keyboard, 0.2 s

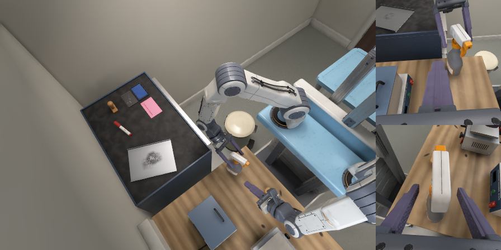R 140 1037 327, 57 65 -51, -67 0 -74, 69. L 169 968 193, -50 57 65, 79 0 61, 0. Camera 1213, -8 89 45, 100 9 0

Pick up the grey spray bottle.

R> d4 f4 s3
